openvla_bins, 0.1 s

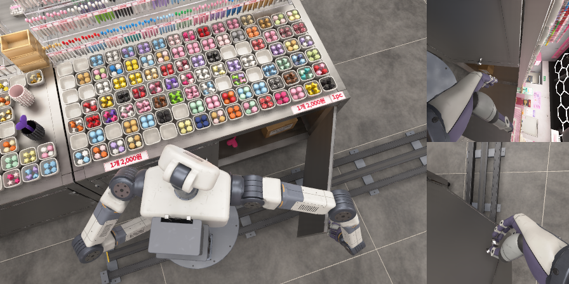R 545 404 1583, -70 -22 67, 66 16 74, 21, tips 15 26 124, 24 62 125, 6 63 125, -10 40 66, -21 39 59. L -87 218 1479, 91 -31 -30, -6 60 -80, 96, tips 15 12 123, 21 -106 124, 4 -106 125, -13 -107 122, -28 -104 102. Base. Camera 1992, 0 -33 -94

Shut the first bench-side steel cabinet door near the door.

128 128 128 128 128 128 9 128 131 127 128 126 127 128 126 127 128 128 128 128 128 127 128 128 128 128 128 128 255 128 128 128 128 128 128 128 128 128 128 128 128 128 128 128 128 128 128
